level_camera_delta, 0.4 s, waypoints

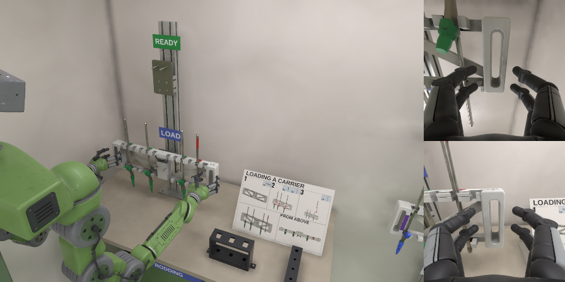R 2 794 1150, 39 0 92, 92 0 -39, 64, tips 19 -40 146, 18 40 147, -18 40 147, -18 -40 146. L -504 794 1363, 39 0 92, -92 0 39, 62, tips 19 39 147, 18 -39 147, -18 -40 147, -18 40 147. Base. Camera 1056, 1 46 89, 100 -2 0

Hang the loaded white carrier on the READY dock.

R511501531500499500501t500500500 L510500530500499500501t500500500m500499500r500500500 B500500500
